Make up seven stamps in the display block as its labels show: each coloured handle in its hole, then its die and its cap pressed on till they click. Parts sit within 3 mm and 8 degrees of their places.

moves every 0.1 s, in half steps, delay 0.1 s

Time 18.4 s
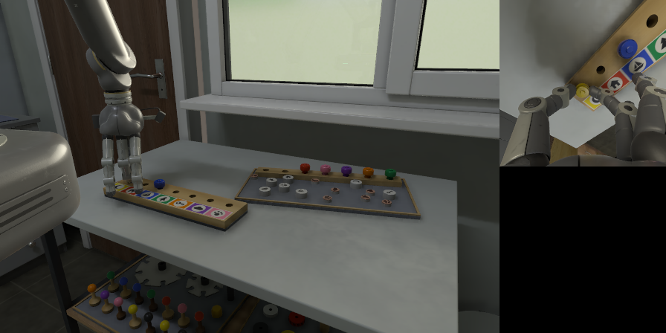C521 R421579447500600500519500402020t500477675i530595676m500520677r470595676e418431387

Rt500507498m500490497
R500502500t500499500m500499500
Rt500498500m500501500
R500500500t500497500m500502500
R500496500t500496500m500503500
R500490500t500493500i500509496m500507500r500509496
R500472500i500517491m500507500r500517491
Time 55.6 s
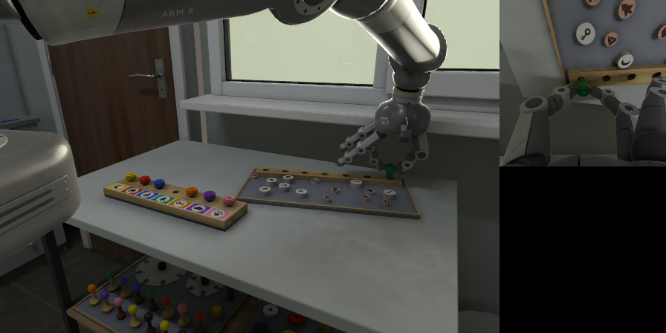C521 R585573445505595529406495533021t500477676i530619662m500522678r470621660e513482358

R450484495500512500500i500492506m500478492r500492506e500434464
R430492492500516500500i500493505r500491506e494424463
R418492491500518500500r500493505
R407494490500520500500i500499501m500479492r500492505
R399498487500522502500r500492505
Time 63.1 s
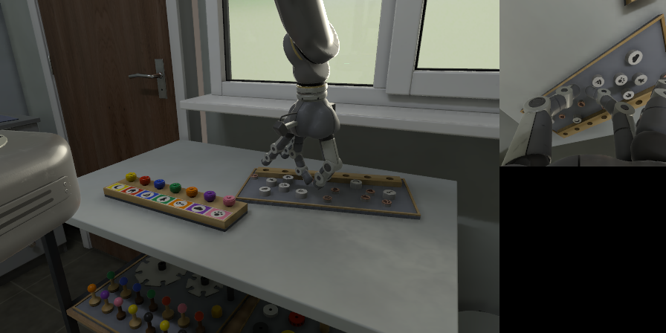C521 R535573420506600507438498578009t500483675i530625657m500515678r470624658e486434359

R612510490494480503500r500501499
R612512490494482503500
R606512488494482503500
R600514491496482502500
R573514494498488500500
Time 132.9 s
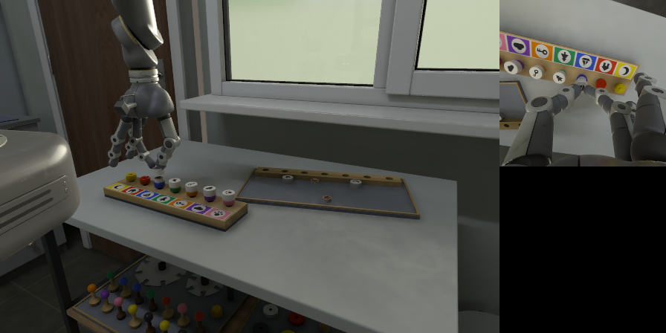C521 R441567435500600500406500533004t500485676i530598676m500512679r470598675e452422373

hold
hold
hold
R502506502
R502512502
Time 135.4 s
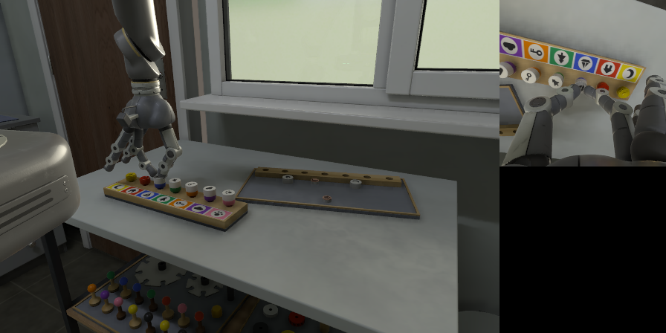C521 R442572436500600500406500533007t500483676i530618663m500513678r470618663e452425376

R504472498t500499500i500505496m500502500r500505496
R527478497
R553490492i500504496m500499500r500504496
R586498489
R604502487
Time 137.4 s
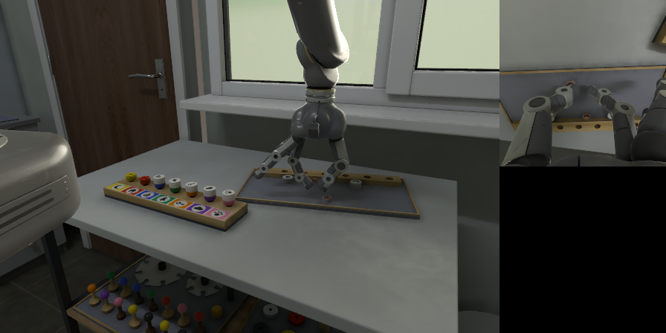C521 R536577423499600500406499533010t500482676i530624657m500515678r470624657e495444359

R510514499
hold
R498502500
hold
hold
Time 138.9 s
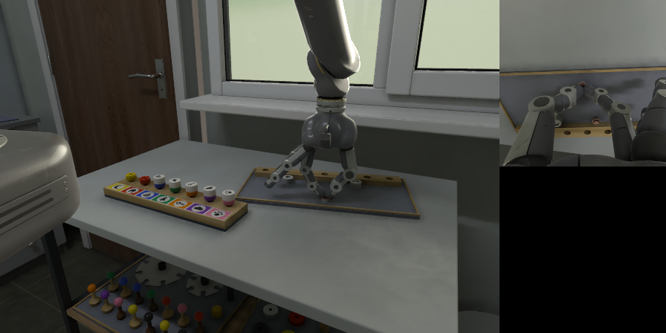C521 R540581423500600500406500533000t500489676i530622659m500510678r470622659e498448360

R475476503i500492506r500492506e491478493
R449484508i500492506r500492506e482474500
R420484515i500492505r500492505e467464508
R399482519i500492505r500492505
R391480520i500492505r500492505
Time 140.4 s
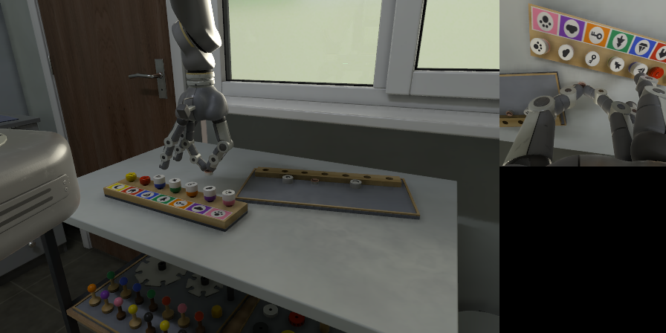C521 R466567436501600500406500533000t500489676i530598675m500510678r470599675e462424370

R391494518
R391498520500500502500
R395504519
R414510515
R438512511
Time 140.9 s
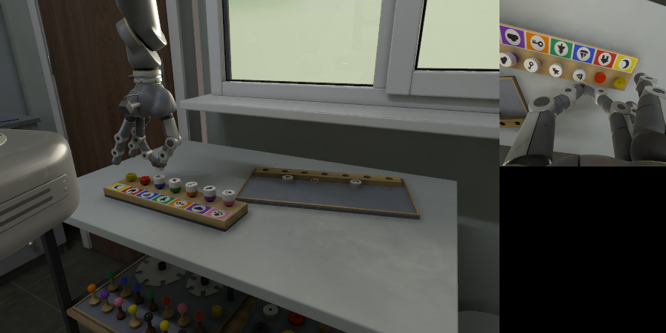C521 R437567441500600500406500533000t500489676i530598675m500510678r470599675e449424377

R469516505500500500500
R492518501
R500512500
hold
R500500498
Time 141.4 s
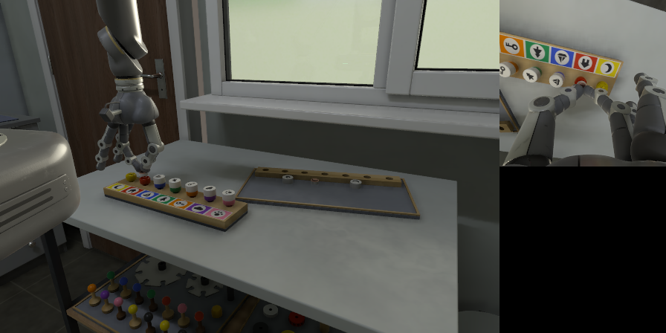C521 R431571442500600500406500533000t500489676i530598675m500510678r470598675e447426380

hold
hold
R502502500
R502506498
R502512498
R502520500
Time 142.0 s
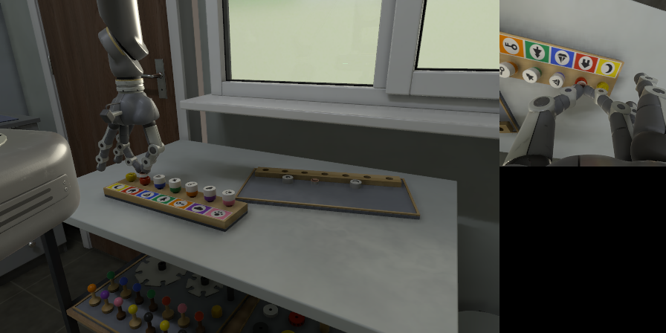C521 R431572442500600500406500533000t500489676i530598675m500510678r470598675e447427381

R500526500
R500536498
R500538498
R500534498
R500512498
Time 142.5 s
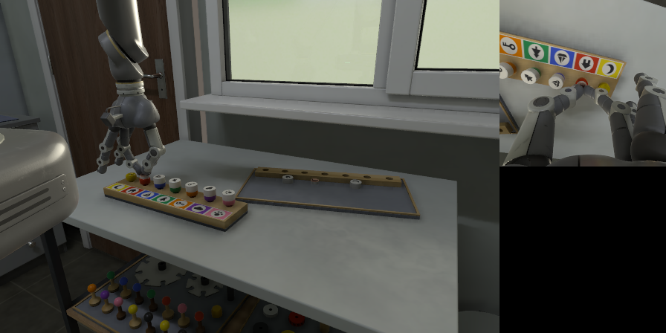C521 R431573442501600500406500533000t500489675i530598675m500510678r470598675e447428381

R500490498
R500486498
R500488498
hold
hold
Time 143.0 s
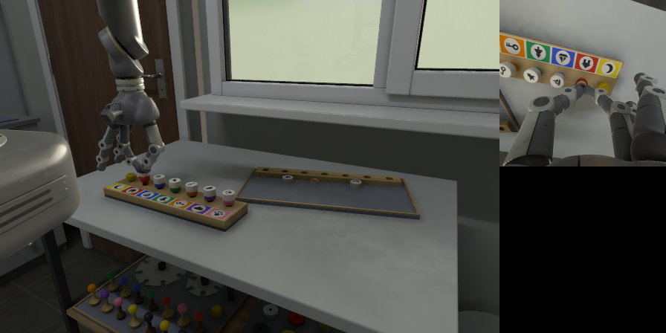C521 R431571442500600500406500533000t500489675i530598675m500510678r470598675e447426380

hold
R500508500t500533481i500499500m500452465r500499500
R500514500t500524487i500506496m500463476r500506497
R500510500t500506496i500516491m500487492r500516490
Rt500492500i500516490m500506499r500516490
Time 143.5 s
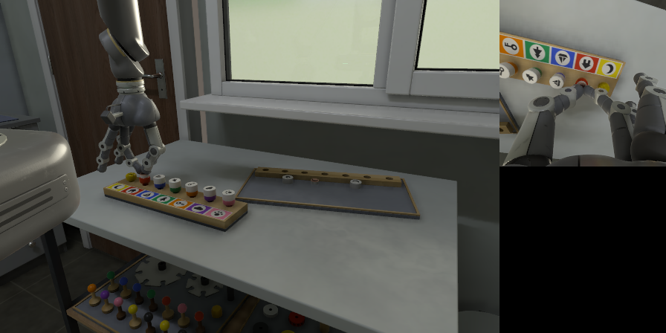C521 R431572442500600500406500533000t500489675i530599675m500510678r470599675e447427381

Rt500490501i500516489m500509500r500516489
R500496500t500490501i500511491m500511502r500514489
R500482500t500494501i500510491m500506502
R504472500t500498500
R532478502i500504497m500499500
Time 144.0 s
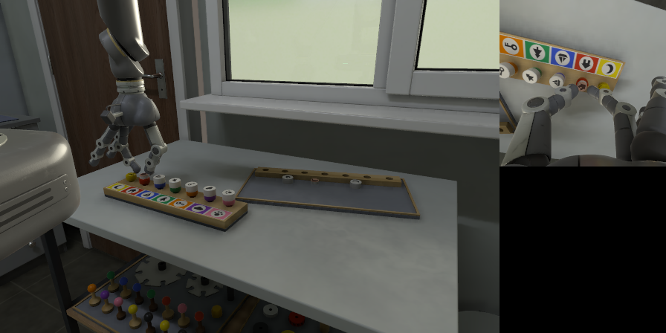C521 R431571442500600500406500533016t500479676i530621660m500519678r470622659e447426380

R564490507r500501499
R589498510
R604502509
R610506510
R611508512
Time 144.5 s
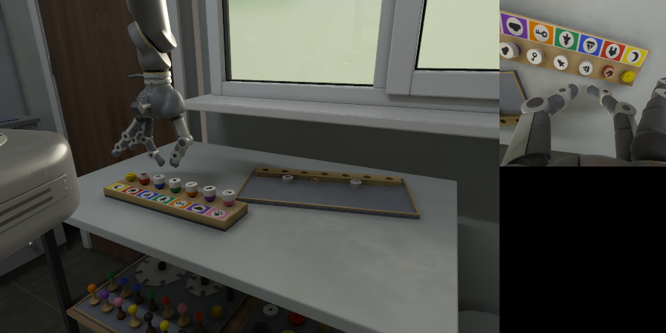C521 R453568444500600500406500533015t500479676i530625657m500518678r470624657e459428376

R611510512
R611508512
R610510510
R610512510
R612512510
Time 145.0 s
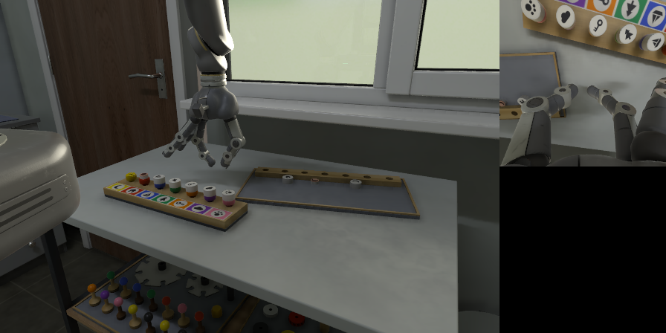C521 R480570447500600499406500533015t500479676i530625657m500518678r470624657e471434375

R612512510
R609514512
R605516512e549550497
R594516508
R574514506
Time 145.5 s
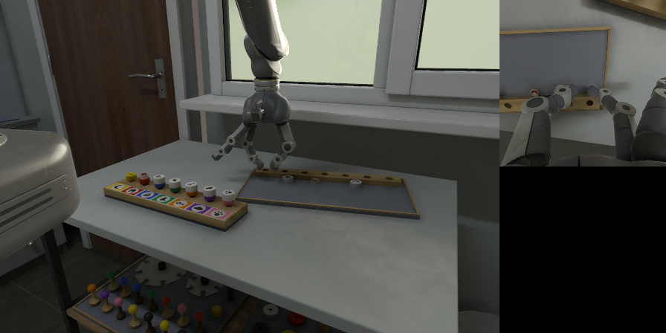C521 R511574450500600499406500533015t500479676i530625657m500518678r470624657e484446375

R540514504
R512514501
R500510500
hold
hold
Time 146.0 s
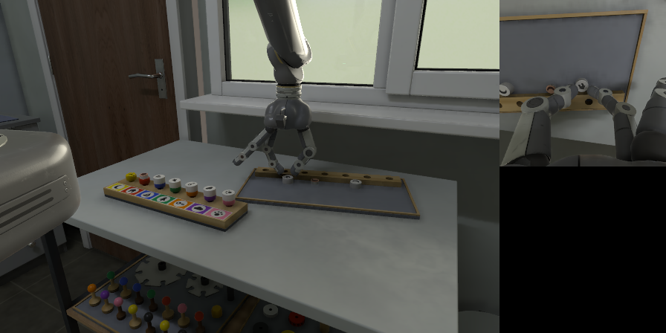C521 R521578450500600500406500533015t500479676i530625657m500518678r470624657e489453376

hold
R498506502t500505500m500494500
R498514504
R500512502m500494500
Rt500505500m500494499
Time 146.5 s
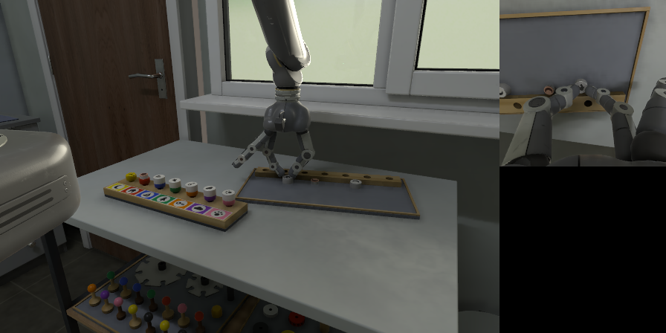C521 R521580451500600500406500533007t500483676i530625657m500514678r470624657e489454377

Rt500504500m500494499
R500498500t500501500m500498499
R500488500t500512494i500498502m500480490r500497503
R494476499t500524487i500494505m500462477r500493506
R468474496t500534480i500491508m500451465r500493506
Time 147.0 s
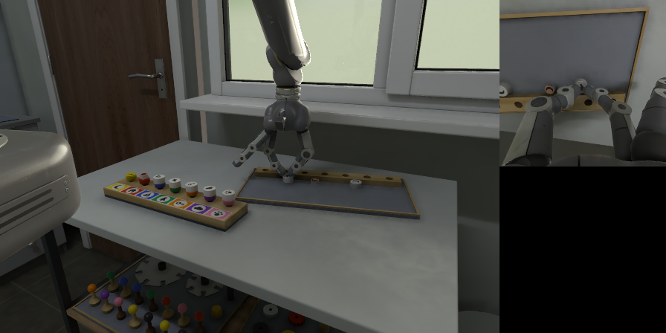C521 R520577451500600500406500533004t500484676i530623659m500511678r470622659e488452376

R436480493i500492507m500451464r500492506
R410482492i500492506r500492506
R394480490i500492506r500492506
R391480488i500494504r500492505
R391482488r500492505
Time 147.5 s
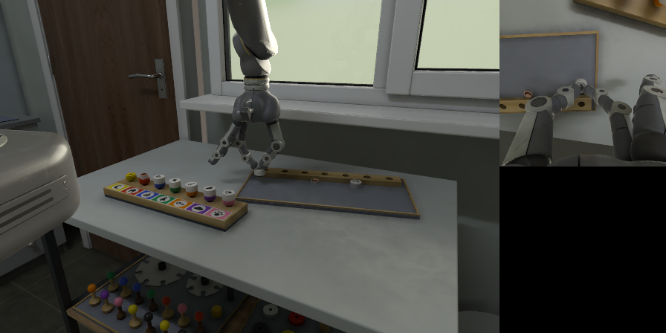C521 R499572449500600500406500533004t500484676i530609669m500511678r470611668e481442375

R391484488r500492505
R391484488i500502499r500492505
R389484488r500492504
R390484490
R390486490
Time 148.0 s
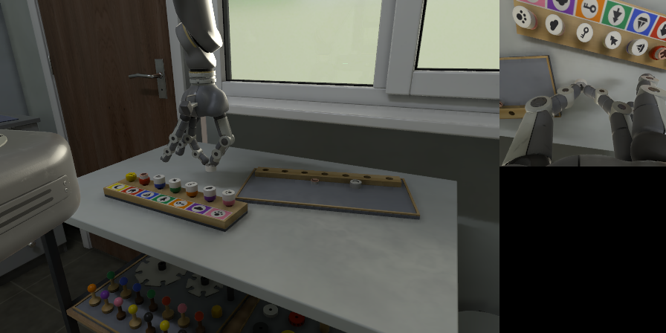C521 R466567445501600500406501533004t500484676i530606672m500511678r470598675e463429375

R389488488r500497501
R389490488
R393492488
R407498490
R424504492
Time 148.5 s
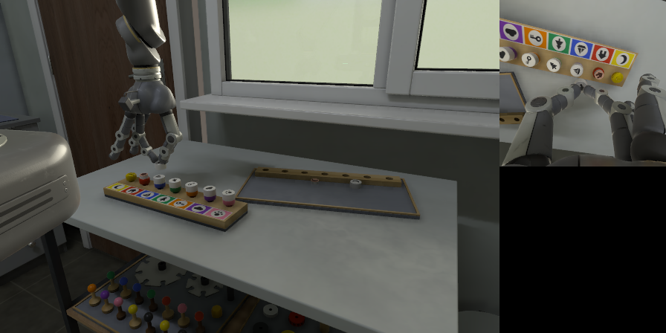C521 R439565442501600500406501533004t500484676i530607671m500511678r470595676e452424375

R456510495
R486516498
hold
hold
R500500500
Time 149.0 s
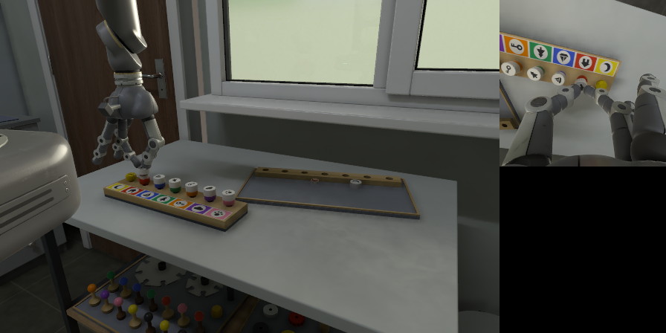C521 R431568441500600500406500533004t500484676i530607671m500511678r470595676e447425378

hold
hold
R500506502
R498512504
R498522502
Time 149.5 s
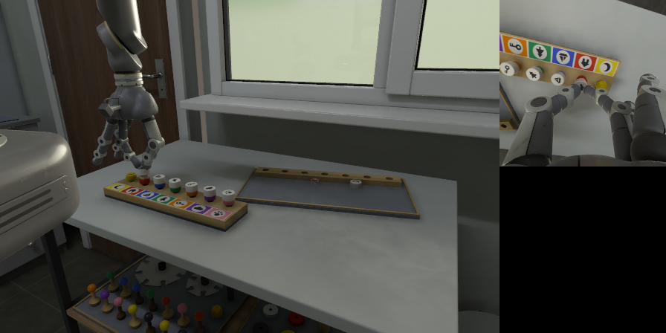C521 R431568442500600500406500533004t500484676i530607671m500511678r470595676e447425378

R500528500
R500532500
R500538498
R500540498
R500536498
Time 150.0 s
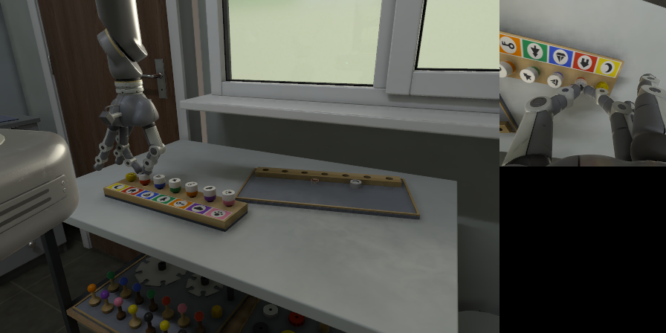C521 R430572442501600501406500533004t500484676i530607671m500511678r470595676e447428381

R500514496
R500492496
R500486498
hold
hold
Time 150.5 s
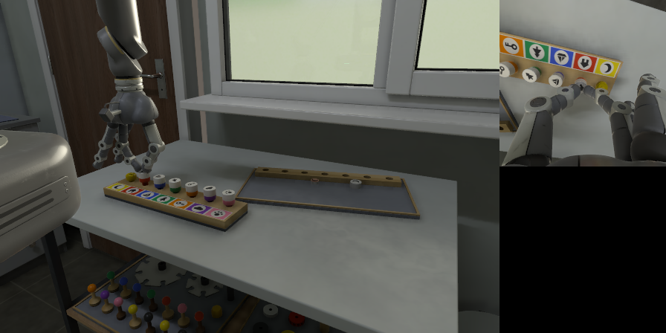C521 R430570442500600500406500533004t500484676i530607671m500511678r470595676e447426380

hold
hold
R500506500t500533481m500452466
R500514500t500526486i500505496m500462476r500508496
Rt500511495i500510493m500485492r500520489
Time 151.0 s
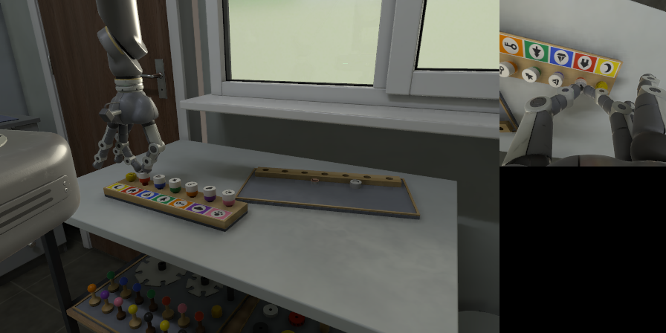C521 R430571442500600500406500533004t500484676i530607671m500511678r470595676e447427380

Rt500499500i500517486m500502499r500522487
Rt500498500i500517487m500505500r500516489
R500496500m500505500r500513490
R500484500
R504474500m500501500
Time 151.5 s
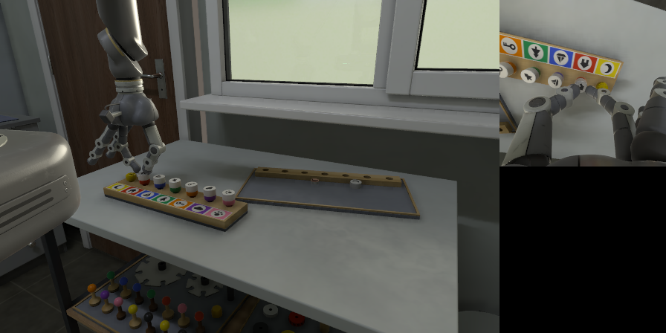C521 R430570442500600500406500533010t500482676i530624658m500516678r470623658e447426380

R526478501
R552490504
R580498505500498502500
R600502505
R608504506502498502500
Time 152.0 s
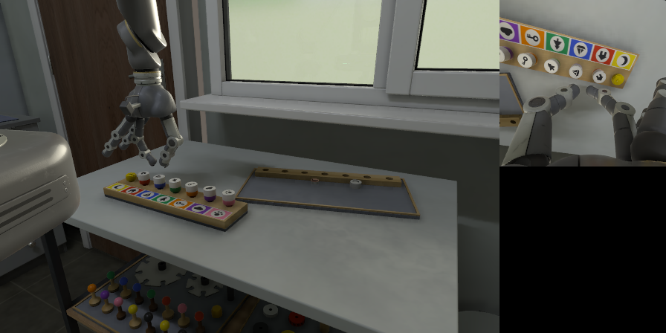C521 R444567443499600500405500532011t500482676i530625657m500516678r470625657e452425377

R608506506
R608508508500498500500
R608510506500496500500
R608510506
R608510506502498500500
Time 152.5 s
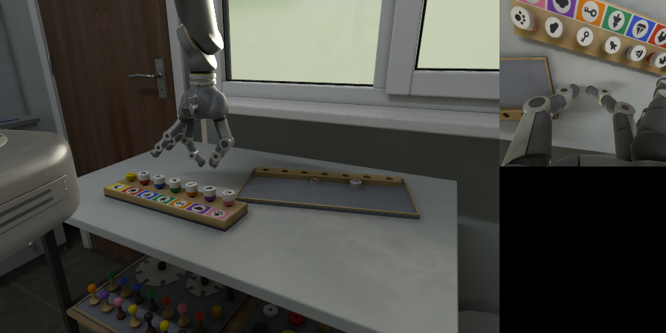C521 R474569444498600500404498529011t500482676i530625657m500516678r470625657e468431374

R606510508
R606512506500498502500
R606512506
R608512506502498500500
R608512508502496500500
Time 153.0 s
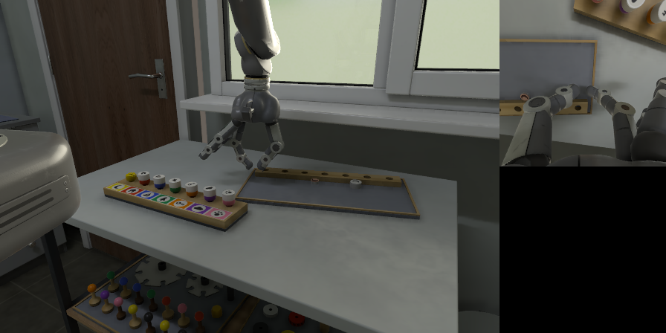C521 R507573446496600501404496527011t500482676i530625657m500516678r470625657e485443372

R606514508
R606516508500498500500
R602514505
R586514503502498500500
R564514503
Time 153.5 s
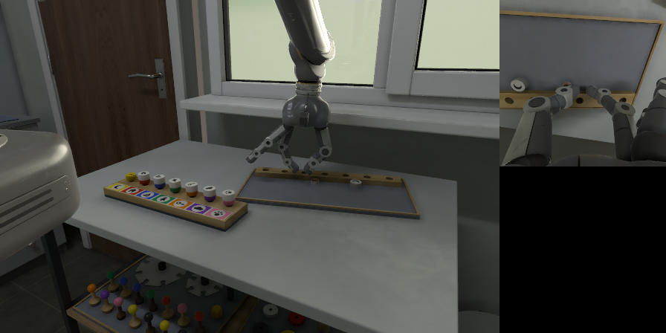C521 R532576448495600501403495525011t500482676i530625657m500516678r470625657e494456373

R532514504
R508512503
R500508500
hold
hold
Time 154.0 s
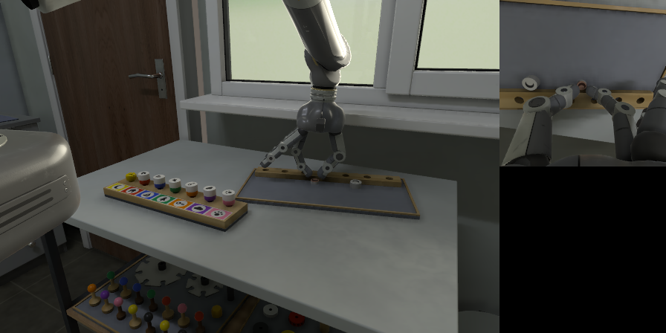C521 R539579448495600501403495525011t500482676i530625657m500516678r470625657e497463373

hold
R496506502t500504500m500496500
R494514501t500505500
Rm500495500
Rt500505500m500495500
Rt500504500m500495500
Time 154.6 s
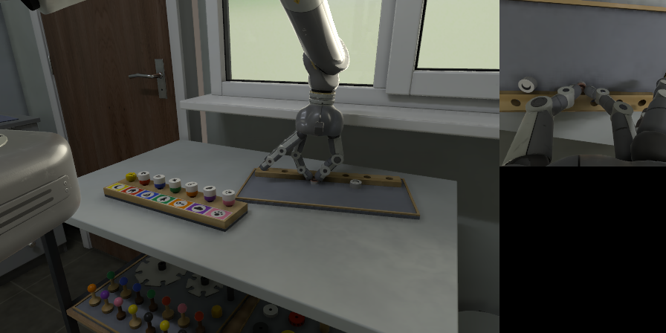C521 R538581448495600501403495525002t500486676i530625657m500512678r470625657e497463374

Rt500502500m500498500
Rt500511495i500497503m500482491r500498502
R500500500t500523487i500493506m500464477r500495504
R500488500t500531480i500493506m500453464r500491507e503496494
R494474499i500492506r500492506e501484490
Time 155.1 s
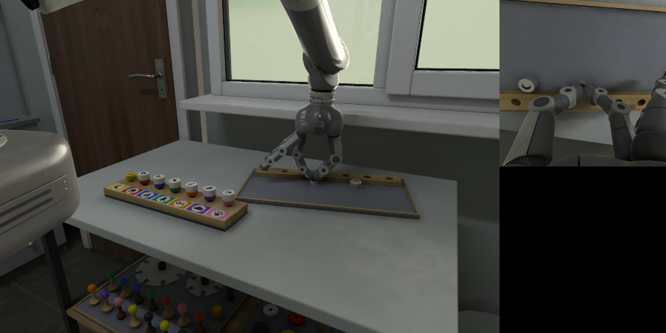C521 R538581448495600501403495525000t500489676i530622659m500510678r470622659e497463374

R464464498i500492506r500492506
R430460500500500498500i500492506r500492505
R405466500i500492505r500492505
R396472499i500492505r500492505
R389480500498500500500i500492505r500492505
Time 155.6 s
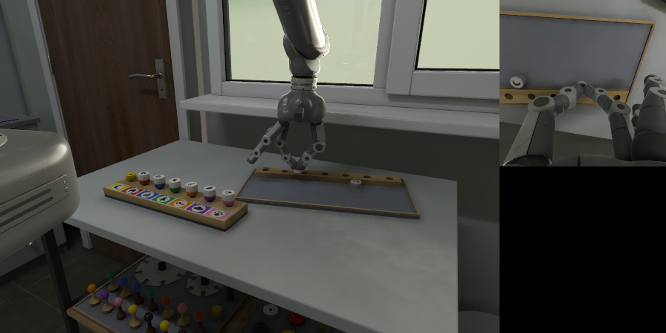C521 R522572448496600502403496525000t500489675i530608669m500510678r470608669e489447371

R389484500i500492505r500492505
R387488500498500500500r500492504
R389490500
R389490500
R389492500500500500500r500497501
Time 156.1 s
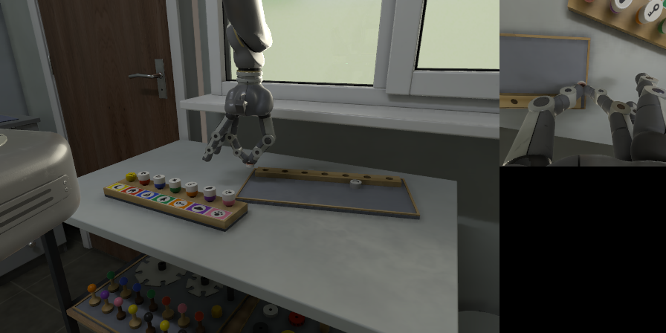C521 R491568448497600501403497525000t500489675i530600675m500510678r470597675e476436373

R387494500
R388496498498500498500
R390498498
R389498500
R389498500
